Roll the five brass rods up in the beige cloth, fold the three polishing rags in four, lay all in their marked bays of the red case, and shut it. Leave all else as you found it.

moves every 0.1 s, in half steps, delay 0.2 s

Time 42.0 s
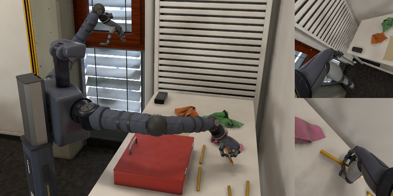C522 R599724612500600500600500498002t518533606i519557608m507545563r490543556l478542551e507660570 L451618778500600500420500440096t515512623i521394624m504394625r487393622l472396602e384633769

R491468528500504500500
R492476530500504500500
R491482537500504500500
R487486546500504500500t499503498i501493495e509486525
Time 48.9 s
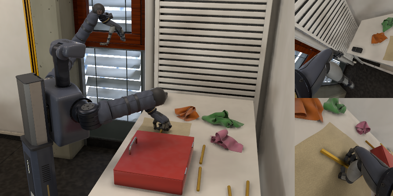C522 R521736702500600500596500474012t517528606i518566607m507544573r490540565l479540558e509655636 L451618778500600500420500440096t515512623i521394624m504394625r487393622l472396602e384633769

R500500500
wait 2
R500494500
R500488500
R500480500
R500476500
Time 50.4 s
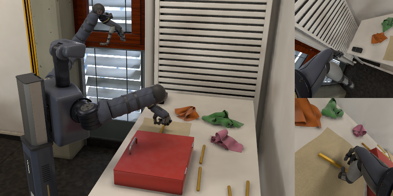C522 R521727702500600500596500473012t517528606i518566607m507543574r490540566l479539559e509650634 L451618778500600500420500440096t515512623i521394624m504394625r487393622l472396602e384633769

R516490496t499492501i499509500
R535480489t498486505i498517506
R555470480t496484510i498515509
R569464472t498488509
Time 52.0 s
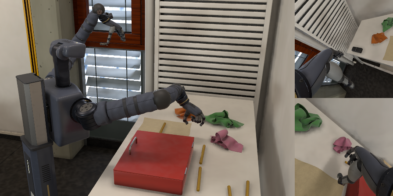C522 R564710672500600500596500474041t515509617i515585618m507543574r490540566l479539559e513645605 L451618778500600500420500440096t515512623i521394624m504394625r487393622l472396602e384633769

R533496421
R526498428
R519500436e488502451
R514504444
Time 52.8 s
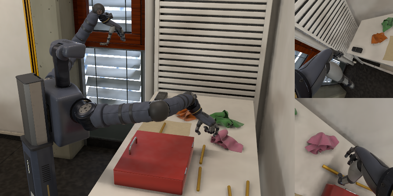C522 R576711642500600500596500474041t515509617i515585618m507543574r490540566l479539559e510648581 L451618778500600500420500440096t515512623i521394624m504394625r487393622l472396602e384633769

R499530470e495524475
R498522480e495520480
R499512489e499514489
Re500506496
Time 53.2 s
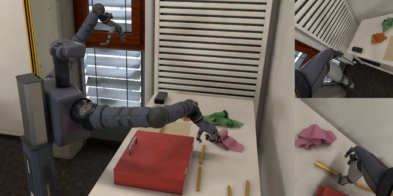C522 R576718634500600500596500474041t515509617i515585618m507543574r490540566l479539559e508653574 L451618778500600500420500440096t515512623i521394624m504394625r487393622l472396602e384633769

hold
hold
R502506499t500498503i500503505
R505514497t500490507i500512507
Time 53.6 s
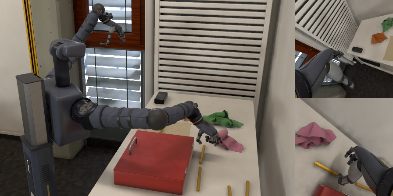C522 R576719634500600500596500474041t515509617i515585618m507543574r490540566l479539559e508654573 L451618778500600500420500440096t515512623i521394624m504394625r487393622l472396602e383633769

R509522495t496486507i500511507
R510528494t500488504i501507503
R507528496t502494500i501504500
R503526498t503498500
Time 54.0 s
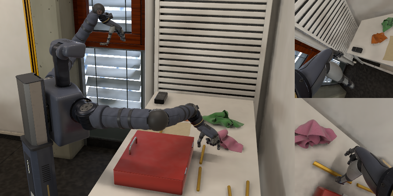C522 R577722633500600500596500474059t513497625i514598626m507543574r490540566l479539559e509655574 L451618778500600500420500440096t515512623i521394624m504394625r487393622l472396602e383633769

R502522499i500504499
R499522498
R499520498
R500518500
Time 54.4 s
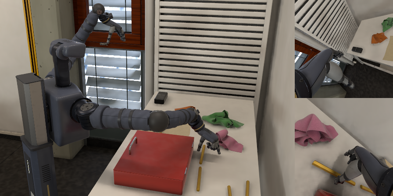C522 R578728632500600500596500474063t515493625i515598626m507543574r490540566l479539559e509657574 L451618778500600500420500440096t515512623i521394624m504394625r487393622l472396602e383633769

R500514500
R500508500
hold
R500500500
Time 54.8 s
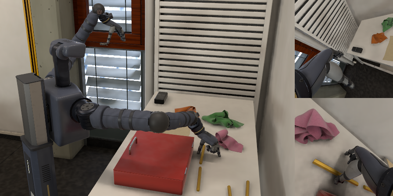C522 R578732632500600500596500474064t515493625i515600626m507543574r490540566l479539559e510659575 L451618778500600500420500440096t515512623i521394624m504394625r487393622l472396602e383633769

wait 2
R503500498
R506500499
R511500499
R514500497
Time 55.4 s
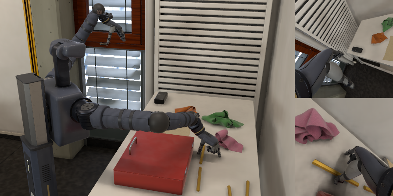C522 R579732632500600500596500474064t515493625i515600626m507543574r490540566l479539559e510659575 L451618778500600500420500440096t515512623i521394624m504394625r487393622l472396602e383633769

R516500496
R516500496
R516500496
R516500496
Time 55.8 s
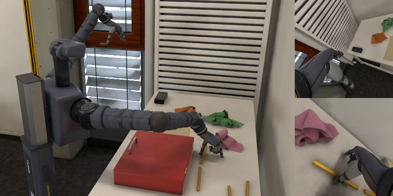C522 R582732631500600500596500474064t515493624i515600626m507543574r490540566l479539559e510659576 L451618778500600500420500440096t515512623i521394624m504394625r487393622l472396602e383633769

R516500496t500501500
R515498494
R516498496t500502500
R516500496
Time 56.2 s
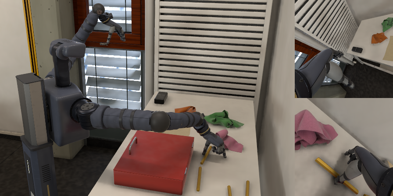C522 R585732630500600500596500474064t515493624i515600626m507543574r490540566l479539559e511659578 L451618778500600500420500440096t515512623i521394624m504394625r487393622l472396602e383633769

R512500498t499502500
R508500498
hold
hold
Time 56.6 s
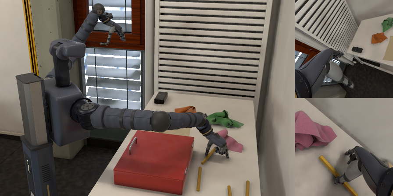C522 R588732630500600500596500474063t515494624i515600626m507543574r490540566l479539559e511660579 L451618778500600500420500440096t515512623i521394624m504394625r487393622l472396602e383633769

hold
R497498499t500501500i500494500
R494494501i500490500
R489492501
R488492502
R486494503i500494489
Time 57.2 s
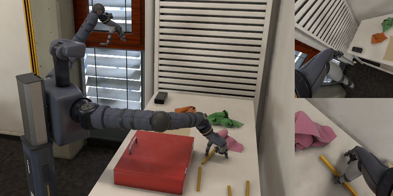C522 R588731629500600500596500474059t515495624i515594627m507543574r490540566l479539559e511660579 L451618778500600500420500440096t515512623i521394624m504394625r487393622l472396602e383633769

R483498503i500490484
R485500502i501490483
R483502503i501491490
R483502503i501490496
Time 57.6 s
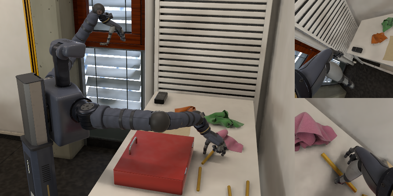C522 R585730630500600500596500474053t515495624i515582617m507543574r490540566l479539559e510659577 L451618778500600500420500440096t515512623i521394624m504394625r487393622l472396602e383633769

R484502504i501493499e499494498
R486502503t500507501i500499499m500500499r500500499e500494500
R490502503t500504500i500497500m499500500r499500500
R494502501t500508499i500497500r499500500
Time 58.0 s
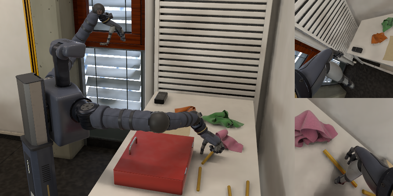C522 R581731631500600500596500474047t515495624i517571607m507543574r490540566l479539559e510659575 L451618778500600500420500440096t515512623i521394624m504394625r487393622l472396602e383633769

Rt500508494r500500501
Rt500510490
Rt501515483m501500500
Rt501512486
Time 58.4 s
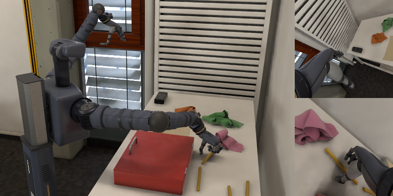C522 R580731631500600500596500474037t515503623i517568607m506543574r490540566l479539559e510658575 L451618778500600500420500440096t515512623i521394624m504394625r487393622l472396602e383633769

Rt501510491
Rt501508497
Rt501504500r500500499
hold
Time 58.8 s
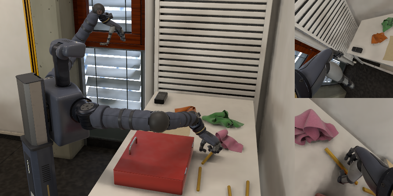C522 R580731631500600500596500474022t516519607i517568607m507543574r490540567l479539559e510658575 L451618778500600500420500440096t515512623i521394624m504394625r487393622l472396602e383633769

Rt500503500
Rt500500499i500499500
R499500498500504500500t500501500i500500501
R499502498500510500500t500501500i500499500
R499502498500518500500t500501500i500501500
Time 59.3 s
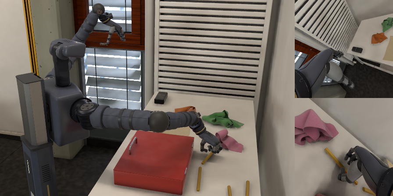C522 R580731631500600500596500474016t517525606i517568607m507543574r490540566l479539559e510658575 L451618778500600500420500440096t515512623i521394624m504394625r487393622l472396602e383633769

R499504498500524500500t500502500
R497504499500526500500
R499506498500526500500
R499508498500520500500i500499500
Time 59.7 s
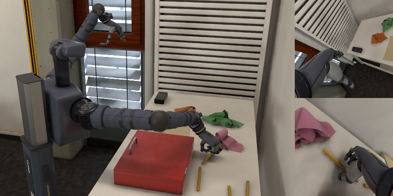C522 R580732631500600500592500462015t517526606i517568607m507543574r490540566l479539559e511658578 L451618778500600500420500440096t515512623i521394624m504394625r487393622l472396602e383633769

R499508498500512500500
R500508500500506500500
R500510500
R500512500
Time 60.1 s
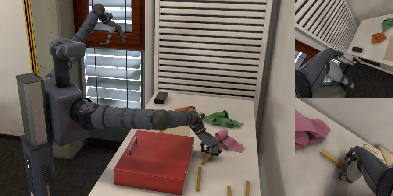C522 R579733630500600500586500448014t517527606i517567607m507543574r490540566l479539559e512659581 L451618778500600500420500440096t515512623i521394624m504394625r487393622l472396602e383633769

R500512500
R500510500
R500508500
hold
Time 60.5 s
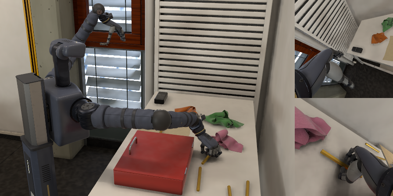C522 R579736631500600500585500447014t517527606i517567607m507543574r490540566l479539559e512660582 L451618778500600500420500440096t515512623i521394624m504394625r487393622l472396602e383633769

hold
Rt500502500i500498500
Rt501504500i501496500
hold
Rt500503500i500496501
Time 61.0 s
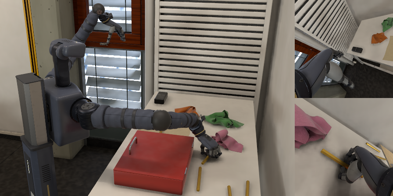C522 R579737631500600500585500447012t517527606i517566607m507543574r490540566l479539559e512660582 L451618778500600500420500440096t515512623i521394624m504394625r487393622l472396602e383633769

Rt500498500i500496501
Ri500496501
Ri501495500
Ri501495500
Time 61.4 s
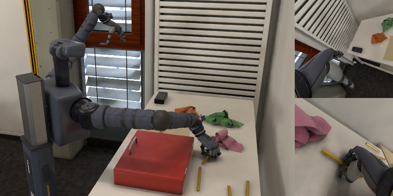C522 R579737631500600500585500447008t517529606i518561608m507543574r490540566l479539559e512660582 L451618778500600500420500440096t515512623i521394624m504394625r487393622l472396602e383633769

Ri501495500
Ri500498500
Rt500502499i500499499
Rt500505499i500497498m500500497r500500498l500501498
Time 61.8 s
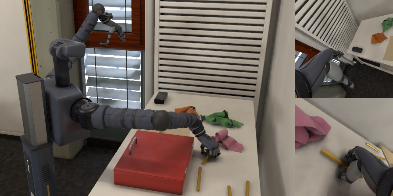C522 R580737630500600500585500447007t517527606i519556608m507543574r490540566l479539559e512660582 L451618778500600500420500440096t515512623i521394624m504394625r487393622l472396602e383633769

Rt501507498i501496497r500500497l501500497
Rm500500497
Rt500505498i501494497m500500497r500500497l501500497
Ri501493497m500500497r500500497
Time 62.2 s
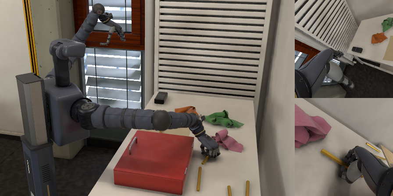C522 R579737631500600500585500447003t518531606i519556607m507543572r490540564l479539557e512660582 L451618778500600500420500440096t515512623i521394624m504394625r487393622l472396602e383633769

R502498499m500500497l500500498
Ri501493497m500500497r500500497l500500498
R500496500
R500492500m500500497r500501497l500501498
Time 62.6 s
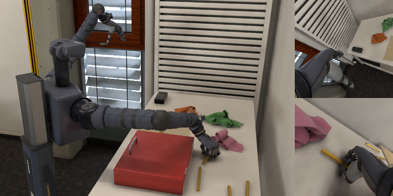C522 R579736631500600500585500447002t518533606i519557608m507543568r490540561l479539555e512660582 L451618778500600500420500440096t515512623i521394624m504394625r487393622l472396602e383633769

R500486500t500501498m500500497
R500482500
R498478501
R498474501t500503498i502493496m500501499r499501499l500501499
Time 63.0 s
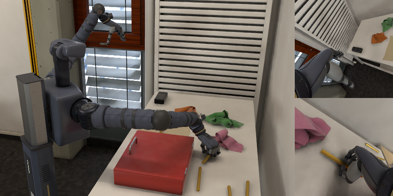C522 R580735631500600500585500447002t518533606i518556608m507543565r490541558l479540552e512660582 L451618778500600500420499440096t515512623i521394624m504394625r487393622l472396602e383633769

R500476500
R500482500
Rm500501499r500501499l500501499
hold
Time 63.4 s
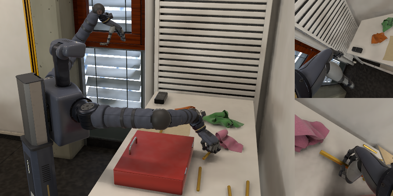C522 R580730630500600500585500447002t519533607i520556608m507544563r490542557l478541551e512658581 L451618778500600500420500440096t515512623i521394624m504394625r487393622l472396602e383633769

hold
R500484504500498500500
R500470509500496500500
R503456517500492500500
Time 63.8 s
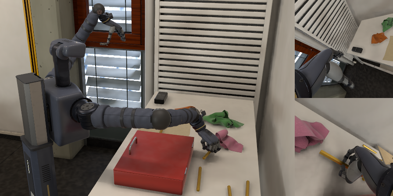C522 R579729631500600500585500448003t519533607i520556608m507545562r490542556l478542551e512658581 L451618778500600500420500440096t515512623i521394624m504394625r487393622l472396602e383633769

R504446523500488500500e500478507
R505448529500488500500e501478513
R505456534500488500500e501480518
R506466535500488500500
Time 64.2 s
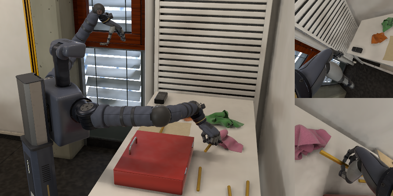C522 R580720635500600500589500454003t519533607i520556608m507545562r490542556l478542551e511655581 L451618778500600500420500440096t515512623i521394624m504394625r487393622l472396602e383633769

R505476541500488500500
R502484552500490500500
R498490565500492500500
R495492576499492498500
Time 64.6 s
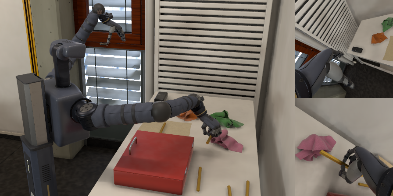C522 R582713643500600500592500462003t519533607i520556608m507545562r490542556l478542551e512651586 L451618778500600500420500440096t515512623i521394624m504394625r487393622l472396602e384633769

R490492584499492498500
R484492585502492499500
R479492584502492499500
R475494577500492500500
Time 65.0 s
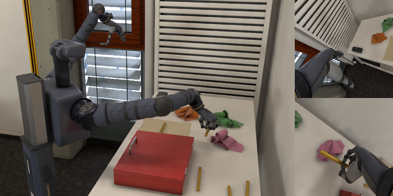C522 R580712661500600500595500468003t519533607i520556608m507545562r490542556l478542551e514651599 L451618778500600500420500440096t515512623i521394624m504394625r487393622l472396602e384633769

R470496568500492500500
R461500557
R453502547500498500500
R445504545
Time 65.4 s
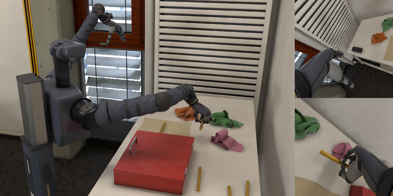C522 R574711677500600500596500473003t519533607i520556608m507545562r490542556l478542551e514650611 L451618778500600500420500440096t515512623i521394624m504394625r487393622l472396602e384633769

R441506545
R434510545
R429514541e494492526
R429514534e494492522
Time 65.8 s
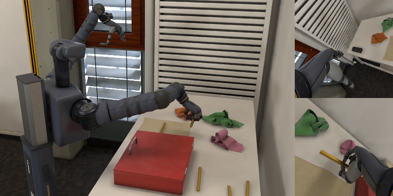C522 R562713687500600500596500473003t519533607i520556608m507545562r490542556l478542551e513650617 L451618778500600500420500440096t515512623i521394624m504394625r487393622l472396602e384633769

R431512528e495496519
R430512522e495498519
R427514521e494496522
R425514522
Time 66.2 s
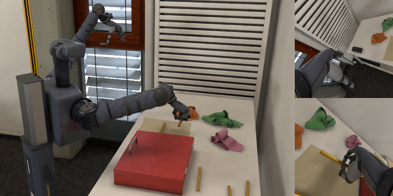C522 R546716695500600500596500473003t519533607i520556608m507545562r490542556l478542551e512649622 L451618778500600500420500440096t515512623i521394624m504394625r487393622l472396602e384633769

R423514523
R429516520
R435516519
R448516514
